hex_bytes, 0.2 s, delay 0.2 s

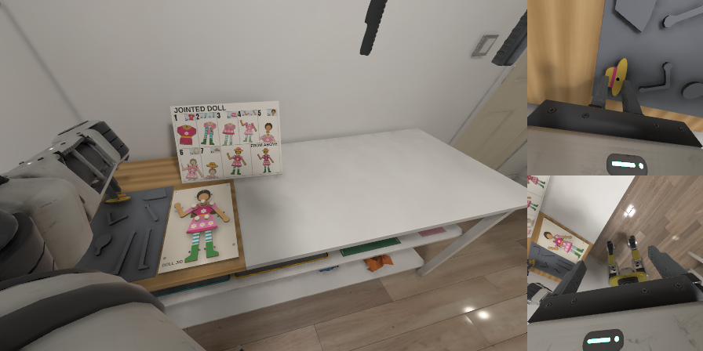R 174 25 235, 0 100 0, 87 0 -49, 110. L -531 483 468, 0 100 0, 23 0 -97, 24. Base. Head 29 41. Camera 1310, 0 65 76, 100 0 0

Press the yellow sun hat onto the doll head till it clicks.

8008008008008008000008038028138008008008C0800800800800800
